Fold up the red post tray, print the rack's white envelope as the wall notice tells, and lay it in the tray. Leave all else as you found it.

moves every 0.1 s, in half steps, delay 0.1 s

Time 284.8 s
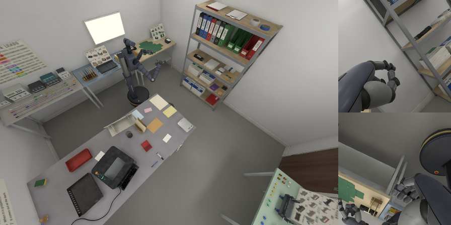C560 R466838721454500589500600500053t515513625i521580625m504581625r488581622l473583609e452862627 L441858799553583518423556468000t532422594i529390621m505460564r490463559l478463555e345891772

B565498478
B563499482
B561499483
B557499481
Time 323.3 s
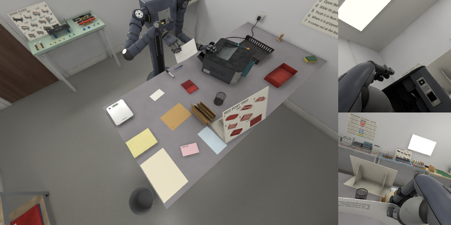C561 R511675482553581477539452421000t514540626i522551626m504550626r488547622l473548610e408687489 L589730529561537430476593528096t515512623i521394624m504394626r488393622l472396602e515740639

R512498497466488504500 L507494496
R512498497468488505500 L503488497
R508498498470490505500 L502480498
R506498499474492502500 L502476500500500500500t500497501
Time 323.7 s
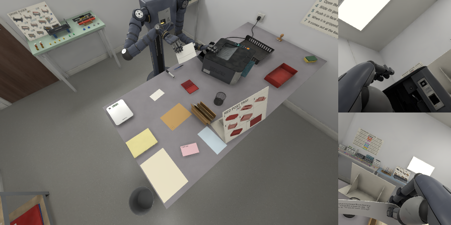C561 R513675481553577464546438437000t514540626i522551626m504550626r488547622l473548610e407688489 L590729529561537430476593528096t515516622i521394624m504394626r488393622l472396602e515740638

R506498499480494501500 L502474500t500494502
R506498499486494501500 L502478500t500494502
L498486500t500495502
R500502500498500500500 L495492503
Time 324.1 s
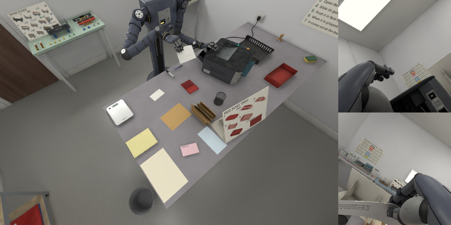C561 R514674481554572456550430448000t514540626i522551626m504550626r488547622l473548610e405688490 L590724529561538430476593529096t515516622i521394624m504394626r488393622l472396602e511740635

L481490515497500497500t500492503e502498526
L465484528492500494500e503494549
R500498502 L454480539490500492500t499496501e501490566
L448474543490500490500t500502499
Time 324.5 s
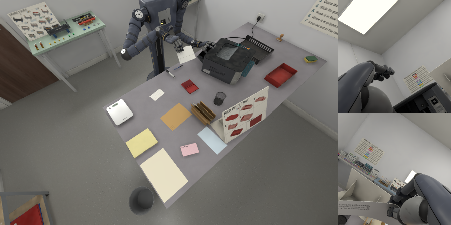C561 R514674481554571455550430448000t514540626i522551626m504550626r488547622l473548610e405688490 L585721533562533429479594525096t516508624i521394624m504394626r488393622l472396602e511739640

L465482526492502494500t500504499
hold
hold
L502502500
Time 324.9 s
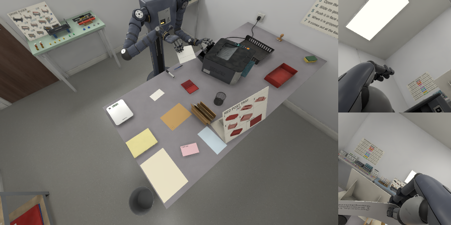C561 R515674481554571455550430448000t514540626i522551626m504550626r488547622l473548610e405688490 L579717537563527427483596521096t515512623i521394624m504394626r488393622l472396602e511737650

hold
L504500509
L513498528502498502500
L522496552503496503500
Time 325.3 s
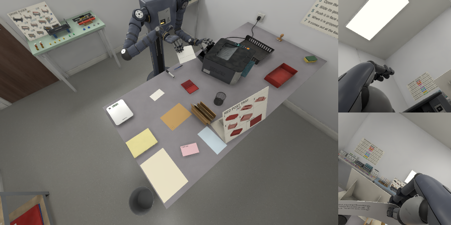C561 R514674481554571455550430448000t514540626i522551626m504550626r488547622l473548610e405688490 L580717540563528428482596522096t515512623i521394624m504394626r488393622l472396602e511737652

L532494575505496505500
L539492590505494505500
L542492595505494505500
L542492593505494505500
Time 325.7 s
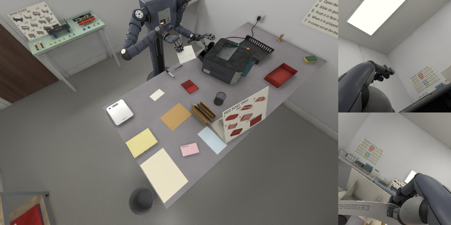C561 R515674481554571455550430448000t514540626i522551626m504550626r488547622l473548610e405688490 L587716556564532431478595524096t515512623i521394624m504394626r488393622l472396602e509733661

L541492591505494505500
L522502587505494505500
L476522573
L449544555
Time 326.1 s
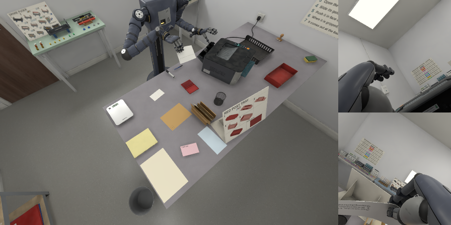C561 R515674481554571455550430448000t514540626i522551626m504550626r488547622l473548610e405688490 L592716576565538434474593527096t515512623i521394624m504394626r488393622l472396602e510723678

L463566527e519460545
L494570501
L528552477
L541520466
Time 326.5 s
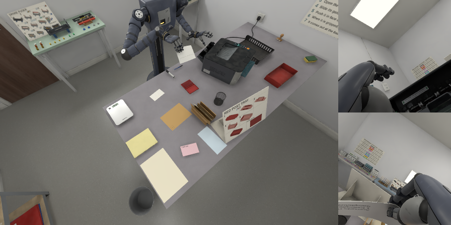C561 R515674481554571455550430448000t514540626i522551626m504550626r488547622l473548610e405688490 L589730580566537434474593526096t515512623i521394624m504394626r488393622l472396602e515717686

L533482474
L523458482
L524450480
L531454474
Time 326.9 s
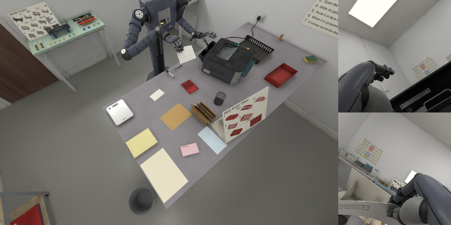C561 R514674481554571455550430448000t514540626i522551626m504550626r488547622l473548610e405688490 L595723574566538434474593527096t515513623i521394624m504394626r488393622l472396602e515723679

L538460471
L538468471
L533478474
L528486479t499498501
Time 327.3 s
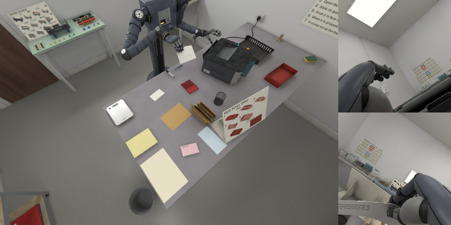C561 R515674481554571455550430448000t514540626i522551626m504550626r488547622l473548610e405688490 L603717569566538434474593527096t515513623i521394624m504394626r488393622l472396602e516729670

L523492482
L518496488t500499500
L509498494
L493496506
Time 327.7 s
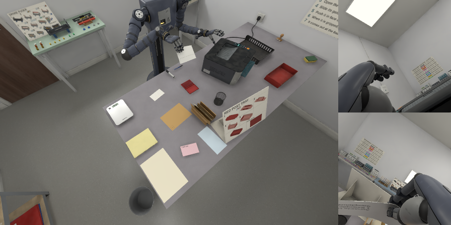C561 R515674481554571455550430448000t514540626i522551626m504550626r488547622l473548610e405688490 L607715565566538434474593527096t515513623i521394624m504394626r488393622l472396602e518733662

L467486526
L453474527503502503500
L463460498510506508500
L479454470515510513500e451538376
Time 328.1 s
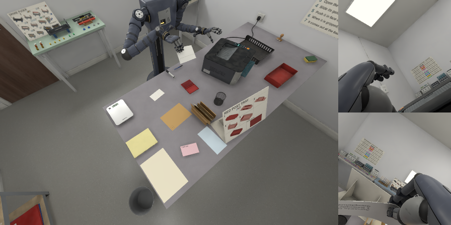C561 R515674481554571455550430448000t514540626i522551626m504550626r488547622l473548610e405688490 L600711569564540435472591529096t515512623i521394624m504394626r488393622l472396602e511732664

L485452454521512518500e497534380
L487450454523514519500t500501500e543526402
L486456458523514521500e573520426
L484466458523514521500e594512446
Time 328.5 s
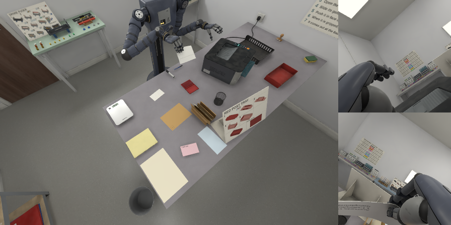C561 R515674480554571455550430448000t514540626i522551626m504550626r488547622l473548610e405688490 L596700558549560437463580548096t515512623i521394624m504394626r488393622l472396602e513740635

L481480455523512521500e599504459
L483492451523512521500e599496467
L483500451523514519500e600488471
L483504453523514519500e598482471
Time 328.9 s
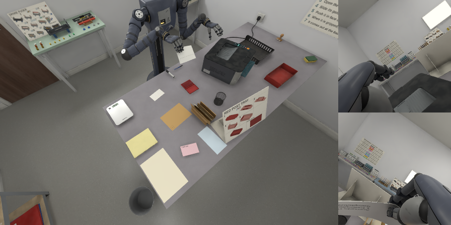C561 R514674481554571455550430448000t514540626i522551626m504550626r488547622l473548610e405688490 L592698549535575444457566562096t515513623i521394624m504394626r488393622l472396602e530740629

L483504455523514521500e587476459
L483502453523514521500
L483502455522514517500
L487502460520512514500
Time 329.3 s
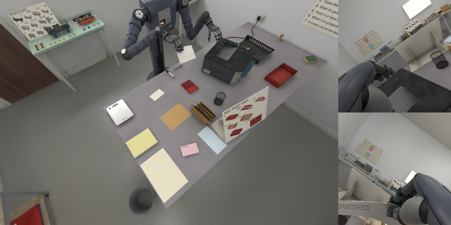C561 R515674481554571455550430448000t514540626i522551626m504550626r488547622l473548610e405688490 L588699539517588456456547577096t515513623i521394624m504394626r488393622l472396602e548735619

L489502470513508513500
L491502479510506510500
L495500489505504505500
hold
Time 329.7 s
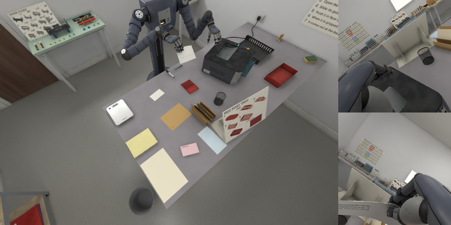C561 R515674481554571455550430448000t514540626i522551626m504550626r488547622l473548610e405688490 L586700533507593465457534584096t515513623i521394624m504394626r488393622l472396602e556730609

hold
L500500500500500500500
hold
Re506520507
Re518550516
R500500500e528568524
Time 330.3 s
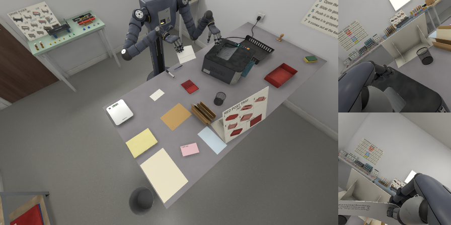C561 R514674481554571455550430448000t514540626i522551626m504550626r488547622l473548610e407693492 L586700533506593465457534584096t515513623i521394624m504394626r488393622l472396602e556730609

Re536572531
Re541572536
Re546572541
Re552570546
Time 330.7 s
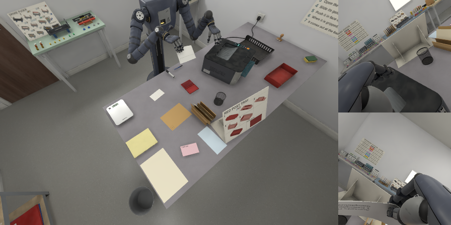C561 R515674481554572456550430448000t514540626i522551626m504550626r488547622l473548610e413705497 L586700533506593465457534584096t515513623i521394624m504394626r488393622l472396602e556730609

Re559566550
Re564560553
Re566554557
Re570548562
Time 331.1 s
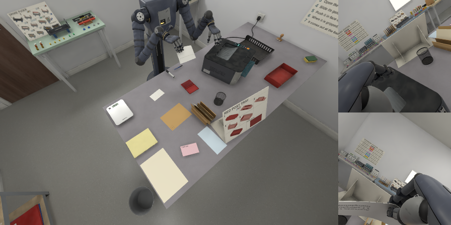C561 R515674481554572456550430448000t514540626i522551626m504550626r488547622l473548610e429722511 L586700533506593465457534584096t515513623i521394624m504394626r488393622l472396602e556730609

Re574540565
Re577532566
Re559520550
R500500500
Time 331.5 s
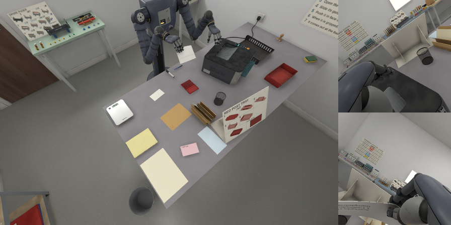C561 R515674481554571456550430448000t514540626i522551626m504550626r488547622l473548610e444729525 L586700533506593465457534584096t515513623i521394624m504394626r488393622l472396602e556730609

hold
hold
hold
hold
